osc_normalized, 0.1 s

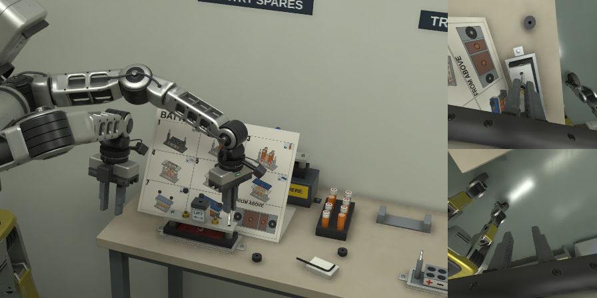R 348 27 196, -5 -17 -98, 95 -30 0, 32. L 602 209 122, 0 0 -100, -58 -81 0, 9. Base. Camera 842 -1295 1078, -15 88 -46, 98 18 3

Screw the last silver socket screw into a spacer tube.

[0.000, 0.000, 0.000, 0.000, 0.000, 0.000, 0.43, 0.002, 0.005, -0.009, 0.000, 0.000, 0.000, 1.00, 0.000, 0.000, 0.000]
